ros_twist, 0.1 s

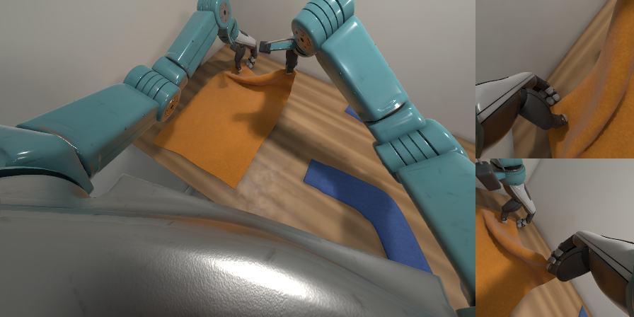R 601 -2 962, 13 -4 -99, 99 10 12, 0, tips 16 43 122, 21 58 125, 4 55 124. L 702 161 866, 0 0 -100, -85 53 0, 34, tips 15 -22 124, 21 -70 125, 4 -72 125. Base. Camera 145 17 1285, 39 12 -91, 30 -96 0

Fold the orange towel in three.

right_twist: {linear: {x: 0.000, y: 0.000, z: 0.000}, angular: {x: 0.00, y: 0.00, z: 0.00}}
right_gripper: {position: 0.000}
right_thumb: {thumb_x: 0.000, thumb_y: 0.000, thumb_z: 0.000}
right_index: {index_x: 0.000, index_y: 0.000, index_z: 0.000}
right_middle: {middle_x: 0.000, middle_y: 0.000, middle_z: 0.000}
left_twist: {linear: {x: -0.006, y: 0.003, z: -0.005}, angular: {x: 0.00, y: 0.00, z: 0.00}}
left_gripper: {position: 0.000}
left_thumb: {thumb_x: 0.006, thumb_y: -0.062, thumb_z: -0.021}
left_index: {index_x: -0.001, index_y: 0.044, index_z: -0.011}
left_middle: {middle_x: 0.000, middle_y: 0.030, middle_z: -0.006}
cmd_vel: {linear: {x: 0.000, y: 0.000}, angular: {z: 0.00}}
